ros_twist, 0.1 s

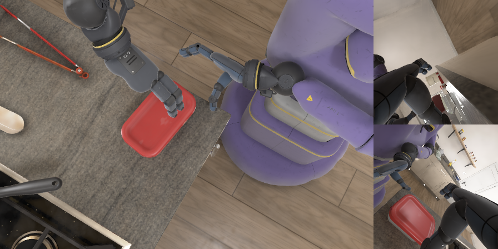R 404 -361 1071, 21 8 -97, 14 98 11, 83, tips 17 -31 90, 26 113 92, 7 113 92. L 308 -306 951, 79 -52 -32, 55 84 0, 83, tips 16 31 90, 26 -113 92, 7 -113 92. Camera 563 -186 1799, -19 -10 -98, -51 86 1

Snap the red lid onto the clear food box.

right_twist: {linear: {x: -0.026, y: -0.033, z: 0.052}, angular: {x: 0.00, y: 0.00, z: 0.00}}
right_gripper: {position: 0.083}
right_thumb: {thumb_x: 0.000, thumb_y: 0.000, thumb_z: 0.000}
right_index: {index_x: 0.000, index_y: 0.000, index_z: 0.000}
right_middle: {middle_x: 0.000, middle_y: 0.000, middle_z: 0.000}
left_twist: {linear: {x: -0.041, y: 0.024, z: 0.021}, angular: {x: 0.00, y: 0.00, z: 0.00}}
left_gripper: {position: 0.083}
left_thumb: {thumb_x: 0.000, thumb_y: 0.000, thumb_z: 0.000}
left_index: {index_x: 0.000, index_y: 0.000, index_z: 0.000}
left_middle: {middle_x: 0.000, middle_y: 0.000, middle_z: 0.000}
